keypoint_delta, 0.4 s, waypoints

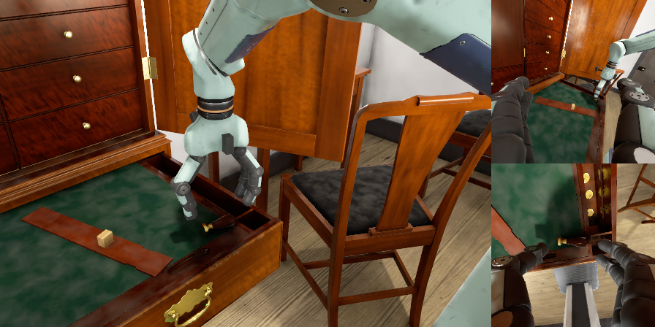R -47 437 630, 0 100 0, 86 0 50, 89, tips 0 -57 177, 15 55 178, -15 55 178. L -389 254 400, 40 7 92, 88 -30 -36, 152, tips 0 92 177, 15 -91 178, -15 -91 178. Camera 1305, 0 49 87, 100 -1 0

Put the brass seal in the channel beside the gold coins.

R498545500497501497504501503t500501500i500499500m500499500 L500500500
